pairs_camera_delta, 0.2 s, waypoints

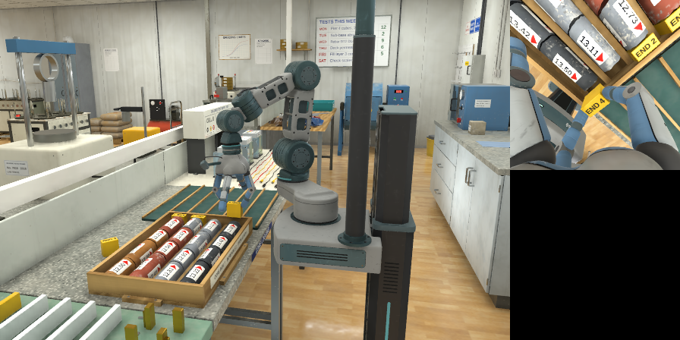R -66 104 1364, 4 98 19, 24 -19 95, 160, tips 0 -126 136, 30 0 159, 0 128 134, -30 0 159. Base. Camera 537, -1 -97 -24

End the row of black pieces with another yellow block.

position x=+1 y=+8 z=+0 rotation rx=-0.7 ry=-0.5 rz=-0.1 thumb thumb_x=+0 thumb_y=+0 thumb_z=+0 index index_x=-15 index_y=+0 index_z=-6 middle middle_x=+0 middle_y=+0 middle_z=+0 ring ring_x=+15 ring_y=+0 ring_z=-6 | base forward=+0 left=+0 turn_left=+0.0
